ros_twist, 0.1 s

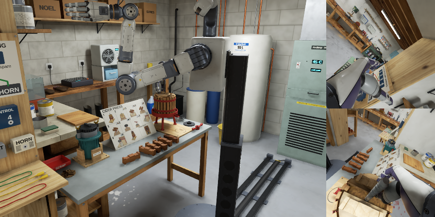R 511 -473 322, -23 9 -97, 35 94 0, 22, tips 15 28 124, 24 66 125, 6 66 125, -10 42 56, -22 42 51. L 547 418 881, 100 3 0, 3 -100 1, 96, tips 15 12 123, 21 -106 124, 4 -106 125, -13 -107 122, -28 -104 102. Base. Camera -186 1334 781, 33 -89 -30, -94 -35 0

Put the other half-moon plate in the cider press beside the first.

right_twist: {linear: {x: 0.004, y: 0.001, z: -0.007}, angular: {x: 0.03, y: 0.05, z: 0.05}}
right_gripper: {position: 0.008}
right_thumb: {thumb_x: 0.000, thumb_y: 0.000, thumb_z: 0.000}
right_index: {index_x: 0.000, index_y: 0.000, index_z: 0.000}
right_middle: {middle_x: 0.000, middle_y: 0.000, middle_z: 0.000}
right_ring: {ring_x: 0.000, ring_y: 0.000, ring_z: 0.000}
right_little: {little_x: 0.000, little_y: 0.000, little_z: 0.000}
left_twist: {linear: {x: 0.000, y: 0.000, z: 0.000}, angular: {x: 0.00, y: 0.00, z: 0.00}}
left_gripper: {position: 0.096}
left_thumb: {thumb_x: 0.000, thumb_y: 0.000, thumb_z: 0.000}
left_index: {index_x: 0.000, index_y: 0.000, index_z: 0.000}
left_middle: {middle_x: 0.000, middle_y: 0.000, middle_z: 0.000}
left_ring: {ring_x: 0.000, ring_y: 0.000, ring_z: 0.000}
left_little: {little_x: 0.000, little_y: 0.000, little_z: 0.000}
cmd_vel: {linear: {x: 0.000, y: 0.000}, angular: {z: 0.00}}
